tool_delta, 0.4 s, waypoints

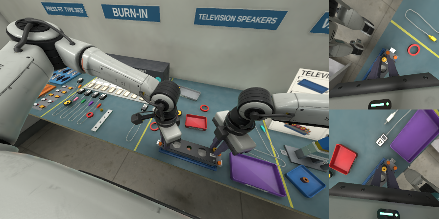R 206 437 180, 0 100 0, 20 0 -98, 17. L 3 436 206, 0 100 0, -39 0 92, 21. Base. Camera 497, 0 74 67, 100 0 0

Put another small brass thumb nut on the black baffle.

R500500500500500500515 L500500501500500487511 B500500500
